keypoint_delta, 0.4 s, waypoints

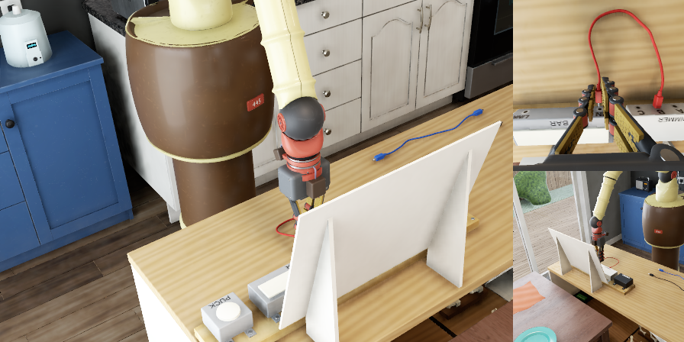R 41 830 1029, 1 100 -1, 84 0 55, 11. Base. Camera 881, -4 54 84, 100 8 0

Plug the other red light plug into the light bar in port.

R502500500508500506490500495 B500500500
